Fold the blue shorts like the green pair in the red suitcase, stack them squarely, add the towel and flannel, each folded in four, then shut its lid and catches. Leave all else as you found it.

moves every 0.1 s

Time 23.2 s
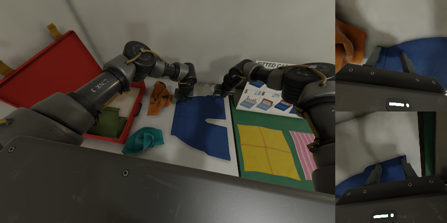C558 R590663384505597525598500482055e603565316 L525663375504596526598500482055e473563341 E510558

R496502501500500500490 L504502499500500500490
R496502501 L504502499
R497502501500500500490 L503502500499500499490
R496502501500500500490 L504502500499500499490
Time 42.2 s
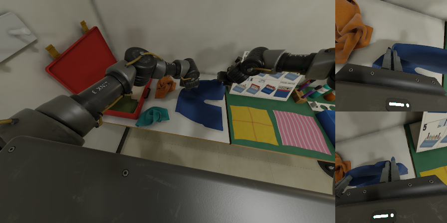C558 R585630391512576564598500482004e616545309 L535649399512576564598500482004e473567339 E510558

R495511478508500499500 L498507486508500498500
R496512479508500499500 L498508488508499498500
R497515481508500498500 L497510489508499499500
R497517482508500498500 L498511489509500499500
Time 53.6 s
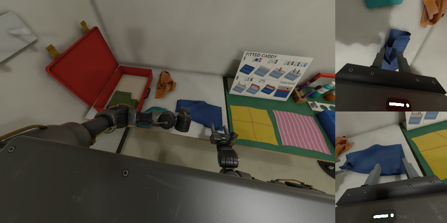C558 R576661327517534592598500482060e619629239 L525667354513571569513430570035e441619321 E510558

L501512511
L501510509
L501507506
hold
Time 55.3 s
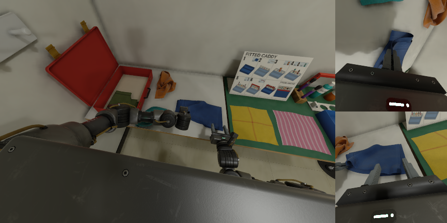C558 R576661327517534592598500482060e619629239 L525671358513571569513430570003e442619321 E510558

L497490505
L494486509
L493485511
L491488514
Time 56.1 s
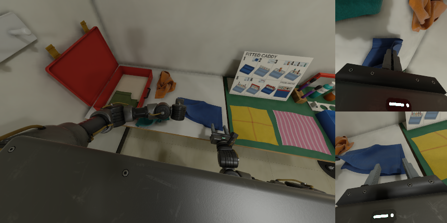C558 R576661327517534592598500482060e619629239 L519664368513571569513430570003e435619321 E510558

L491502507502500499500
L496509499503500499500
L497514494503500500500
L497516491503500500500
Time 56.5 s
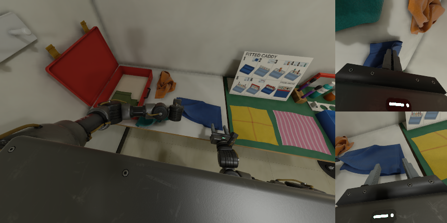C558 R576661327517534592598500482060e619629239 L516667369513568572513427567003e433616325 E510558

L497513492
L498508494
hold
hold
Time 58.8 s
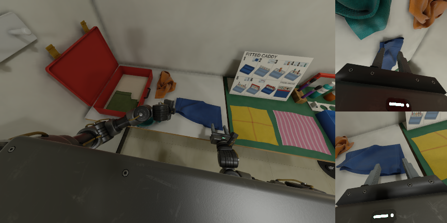C558 R576661327517534592598500482060e619629239 L507657357530573561520433571035e419633301 E510558

L484489501497507497500e535528454
L484491502497507497500e545519468
L485493501498508498500e535506491
L489491502499510498500e483486530
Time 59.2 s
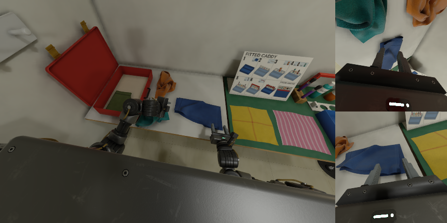C558 R576661327517534592598500482060e619629239 L500652357541574554526434571035e432641288 E510558

L486495501498510499504e437466554
L479498500497512501500e429461549
L477498499497515501506e445466531
L480493500498517500500e457471521
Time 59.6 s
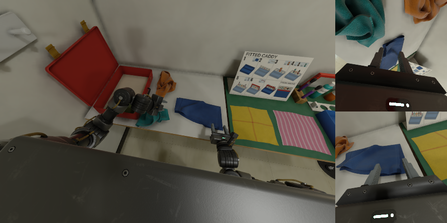C558 R576661327517534592598500482060e619629239 L495651357548575546536435568041e410629304 E510558

L482493500499518500503e461472517
L483494500499518501500e464472515
L482495501499517501500e469472512
L482496501499517500500e472473510
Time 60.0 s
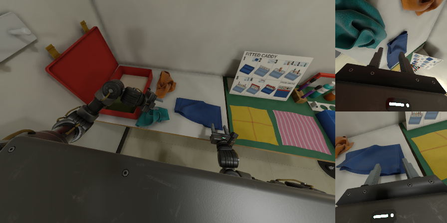C558 R576661327517534592598500482060e619629239 L486648357558576530553437556044e396618310 E510558

L483497500500517500505e476476509
L485498499500517501500e482478509
L487498499499515501500e487480509
L490499500499512500500e490483508
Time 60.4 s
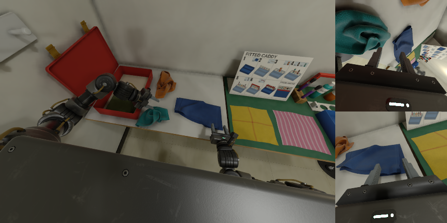C558 R576661327517534592598500482060e619629239 L481647357562576517564437544049e388608314 E510558

L493500500500508500500e493489505
L497500500500504500500
L499499500
hold
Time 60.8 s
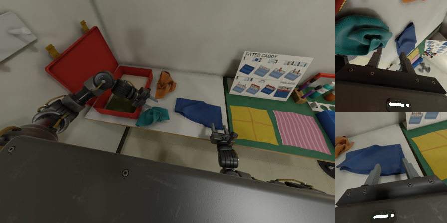C558 R576660327517534592598500482060e619629239 L478647357564576511568438538049e386605315 E510558

hold
R500498500 L500499500
R500492500e500492501 L500493500e500492500
R500484500e500483501 L500484500e500483500
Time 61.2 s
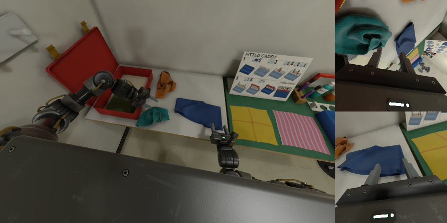C558 R576660327517534592598500482060e619630239 L478647357564576511568438538049e386606315 E510558

R500477500e500477500 L500477500e500477500
R500476499e500477500 L500475499e500476501
R500478499e500478500 L500477499e500478501
R500484500e500481500 L500484500e501482499
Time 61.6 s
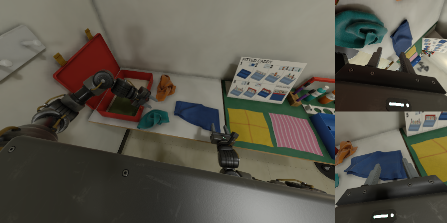C558 R576660327517534592598500482060e619630240 L478646357564576511568438538049e386606316 E510558

R500492501 L500493500
hold
R500500500
hold
hold
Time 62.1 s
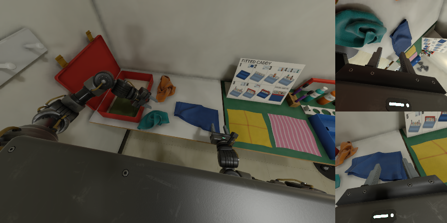C558 R576661327517534592598500482060e619629239 L478647357564576511568438538049e386605315 E510558

hold
B505500500
B518500500
B534500500
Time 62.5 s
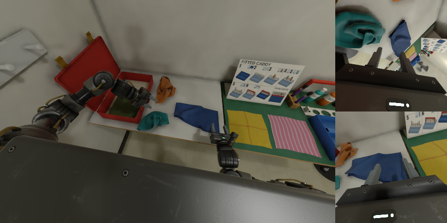C557 R577660328517534593598500482060e619629240 L478646358564576511568437538049e386606316 E510558

B546500500
B550500500
B546500500
B533500500
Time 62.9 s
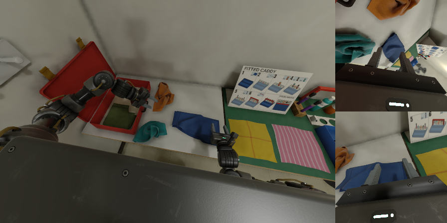C558 R576661326517535592598500482060e618629236 L478648356564576510568438539049e385605311 E510558

B516500500
hold
hold
hold
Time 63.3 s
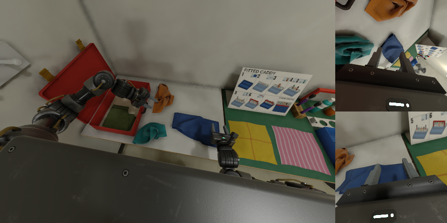C558 R576660327517534593598500482060e619629241 L478647357564576511568438538049e386606316 E510558

hold
hold
hold
hold
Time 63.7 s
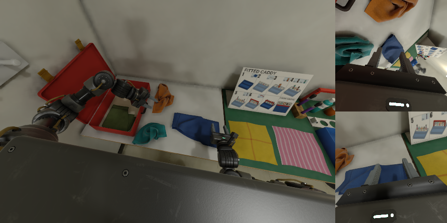C558 R576661327517534592598500482060e619629239 L478647357564576511568438538049e386605315 E510558

hold
hold
hold
R499499503499499504500
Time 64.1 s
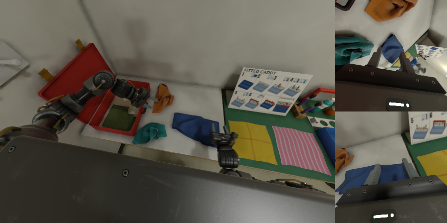C558 R576661327517534592598501482060e619629239 L478647357564576511568438538049e386605315 E510558

R498498505498499508500e508494499
R497496507496498512500e512491499
R495496509495498515500e517486503
R494495511495497516500
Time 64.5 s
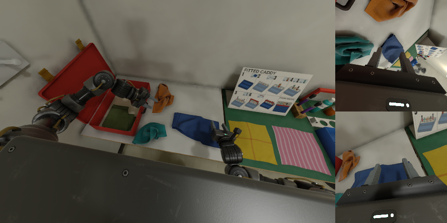C558 R575659331508541591597517484060e624625240 L478647357564576511568438538049e386606315 E510558

R492496511495497516500
R491496511495497517500
R490496510494497517500
R490497510494497517500
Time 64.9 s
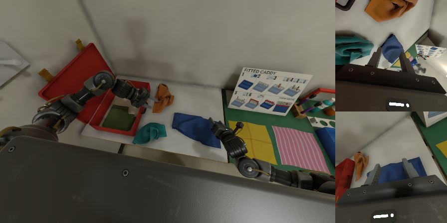C558 R571658335494548588591538485060e632617245 L478647357564576511568438538049e386606315 E510558

R489499510494497516500
R487501510491498513500
R486502510487498510500
R484502511484498507500
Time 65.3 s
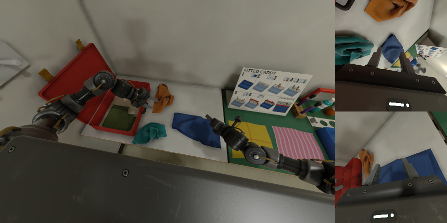C558 R566658339483557580584551481060e637608253 L478647357564576511568438538049e386606315 E510558

R484503511482498506500
R482503510482498505500
R481503509482498505500
R479503509482498505500
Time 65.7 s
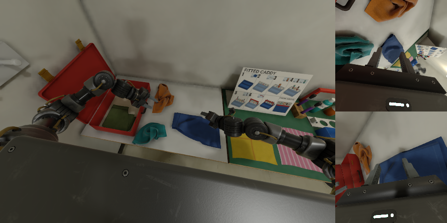C558 R558659344476573564581552471060e636599269 L478647357564576511568438538049e386605315 E510558

R479503508482498504500
R478503505483497501500
R478503503484496498500e474485544
R478505502486494495500e470485543
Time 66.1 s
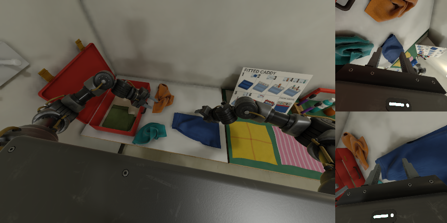C558 R550660346473585546582545464060e627594287 L478647357564576511568438538049e386606315 E510558

R479507503486492492500e465487542
R478508502487491491500e461489540
R476509502487490491500e457486539
R476510502487491491500e454487536
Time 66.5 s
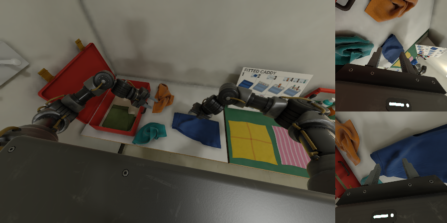C558 R541664347479594526590529468060e613589303 L478647357564576511568438538049e386606315 E510558

R474510503487491491497e450490532
R472512502488491490500e445491529
R469513502490492490500e441487527
R466518503491493490494e434491523
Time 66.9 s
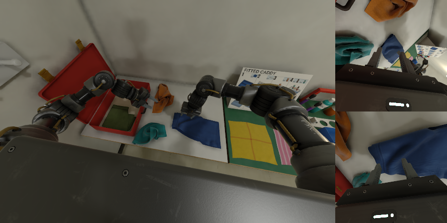C558 R531669348488599510596514475057e591584315 L478647357564576511568438538049e386606315 E510558

R465520504492494490493
R470518504494495492500
R477513503496496494500
R489507501
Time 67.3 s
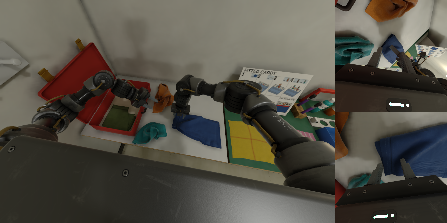C558 R518676349500600499598500482050e567584320 L478647357564576511568438538049e386605315 E510558

R496502500
hold
hold
hold
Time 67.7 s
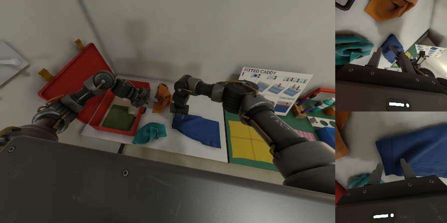C558 R517676350500600500598500482050e564584320 L478647357564576511568438538049e386605315 E510558

R498503500500500499500
R496507500500500498504
R495512500499500496500
R495514500499500495506
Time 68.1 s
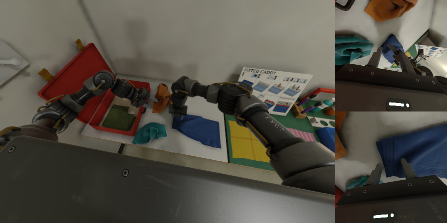C558 R516679350504600499598496482056e560585319 L478647357564576511568438538049e386605315 E510558

R496516499499500495500
R498516500500500496500
R499516500
R500516500500500499500
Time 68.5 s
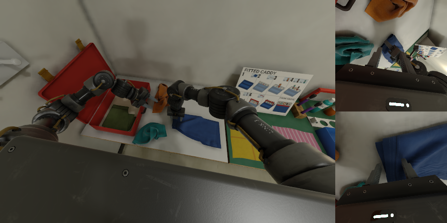C558 R515686350508600498598491482056e551588317 L478647357564576511568438538049e386605315 E510558

R500513499
R500509500
hold
R500502500
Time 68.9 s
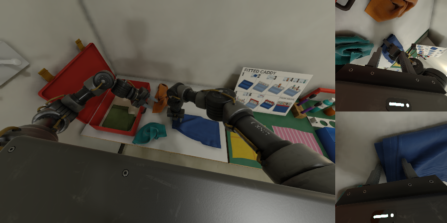C558 R515689350509600498598491482056e549590316 L478647357564576511568438538049e386605315 E510558

hold
hold
R502502500500500500493
R503502499500500500486
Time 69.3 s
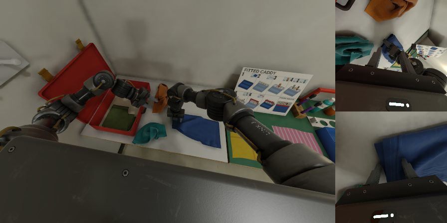C558 R515689350508600498598492482056e549590316 L478647357564576511568438538049e386605315 E510558

R504502499
R505501499500500499481
R505501499
R504501499500500500492
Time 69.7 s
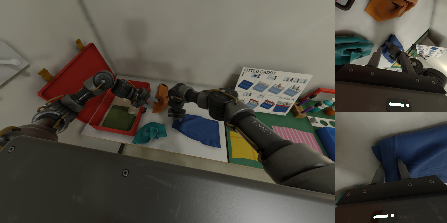C558 R517689349509600499598491482029e551590316 L478647357564576511568438538049e386605315 E510558

R504501499
R503502499500500500492
R503501499
R503501499500500501493
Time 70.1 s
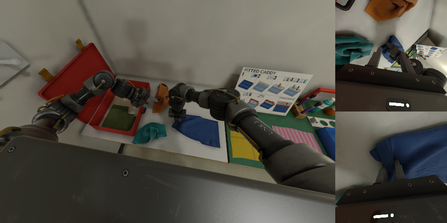C558 R518689349509600499598491482014e552590317 L478647357564576511568438538049e386605315 E510558

R504501499
R504502500500500500494
R504501500
R504501499500500500494
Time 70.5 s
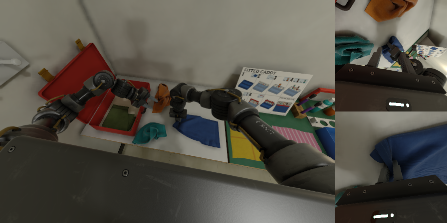C558 R519688349509600499598491482011e554590317 L478647357564576511568438538049e386605315 E510558

R505501499500500500494
R504501499500500500494
hold
R502501499
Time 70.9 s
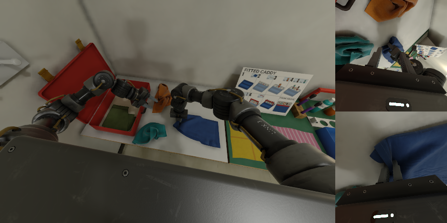C558 R520688349509600499598491482011e556590317 L478647357564576511568438538049e386605315 E510558

hold
hold
hold
R503494499500500502500
R506486499500500503500
